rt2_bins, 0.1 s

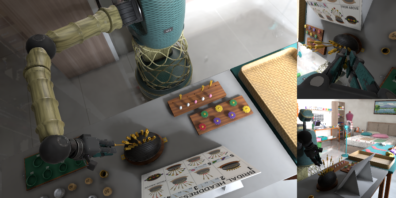R 804 -502 240, -1 47 -88, 0 -88 -47, 11. Base. Camera 1040 -317 1001, -44 4 -90, 35 93 -13

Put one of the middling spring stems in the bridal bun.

0 130 130 126 128 128 128 255 128 128 128
